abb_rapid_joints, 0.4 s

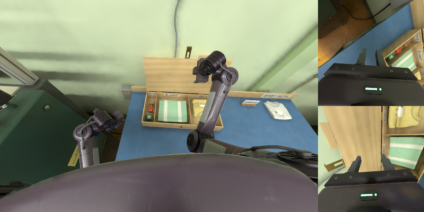R joints 25 -8 22 108 -61 -100 -45, 587 -275 351, 56 -8 -82, -81 14 -57, 61. L joints -13 -3 13 119 -62 -80 -85, 422 208 163, 37 -7 -93, 64 -70 31, 28. Torso joints 886. Base. Head -6 57. Camera 124 -7 784, 54 -5 -84, -10 -100 0
T_ROB_R: MoveAbsJ [25.2,-8.0,22.0,108.3,-60.7,-99.5,-45.1], vmax, fine, tool0;
T_ROB_R: g_MoveTo 60.6;
T_ROB_L: MoveAbsJ [-12.9,-2.9,13.1,119.0,-62.5,-79.9,-85.2], vmax, fine, tool0;
T_ROB_L: g_MoveTo 27.8;
Set_torso [886.4];
Set_base [0.0,0.0,0.0];
Set_head [-5.7,57.3];

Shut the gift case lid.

T_ROB_R: MoveAbsJ [36.6,-5.8,29.2,100.0,-60.5,-102.0,-51.4], vmax, fine, tool0;
T_ROB_R: g_MoveTo 60.4;
T_ROB_L: MoveAbsJ [-12.9,-3.0,13.2,119.1,-62.6,-80.0,-85.2], vmax, fine, tool0;
Set_base [0.0,0.1,0.0];
